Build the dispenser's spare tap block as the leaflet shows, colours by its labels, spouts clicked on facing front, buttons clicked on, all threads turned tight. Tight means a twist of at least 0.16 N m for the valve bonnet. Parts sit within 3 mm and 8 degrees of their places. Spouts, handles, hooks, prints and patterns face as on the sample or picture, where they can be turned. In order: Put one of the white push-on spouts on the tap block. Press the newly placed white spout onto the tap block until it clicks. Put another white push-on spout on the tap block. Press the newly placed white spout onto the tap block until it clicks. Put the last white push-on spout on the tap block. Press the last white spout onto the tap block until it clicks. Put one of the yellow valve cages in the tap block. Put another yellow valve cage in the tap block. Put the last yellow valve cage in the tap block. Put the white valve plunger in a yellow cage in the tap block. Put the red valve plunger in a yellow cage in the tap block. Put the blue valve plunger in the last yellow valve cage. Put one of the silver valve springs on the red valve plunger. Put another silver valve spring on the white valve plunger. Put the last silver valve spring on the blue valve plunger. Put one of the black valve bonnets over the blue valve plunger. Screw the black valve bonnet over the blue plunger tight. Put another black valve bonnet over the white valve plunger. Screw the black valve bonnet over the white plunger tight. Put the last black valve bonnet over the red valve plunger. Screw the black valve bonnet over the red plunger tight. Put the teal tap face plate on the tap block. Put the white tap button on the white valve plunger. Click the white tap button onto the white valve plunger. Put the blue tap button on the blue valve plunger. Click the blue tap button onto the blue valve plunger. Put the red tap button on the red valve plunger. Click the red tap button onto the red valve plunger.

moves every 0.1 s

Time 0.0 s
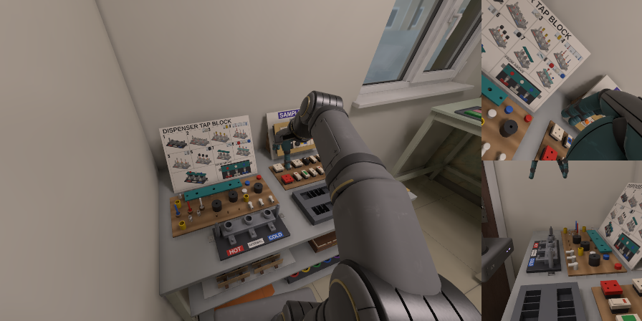C538 R525581359500600500480500598080t513490603i518589604m503590605e527549257

R500500501
R500502501
R500508501e500508500
R500517501e500517500
R500526500e500525500
R500533501e500528499
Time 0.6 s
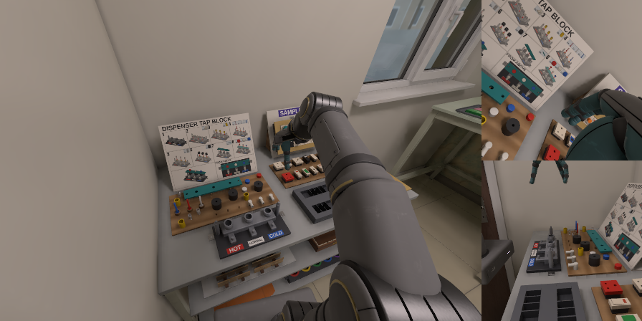C538 R525581359500600500480500598080t513490603i518589604m503590605e527549257

R501533501e500528499
R501530501e500528500
R501527501e500528500
R500526500e500528500
R500527501e500528500
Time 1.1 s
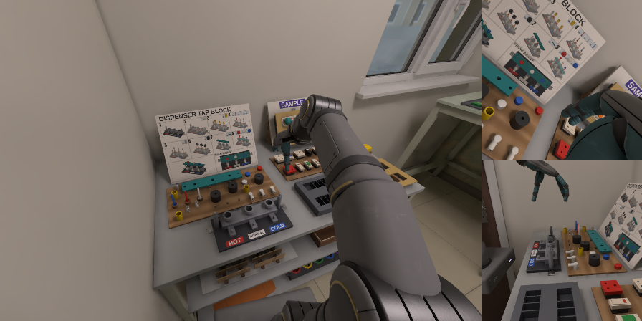C538 R525582359500600500480500598080t513490603i518589604m503590605e527549257

R500527501e500528500
R500523501e500528501
R501516501e500523501
hold
hold
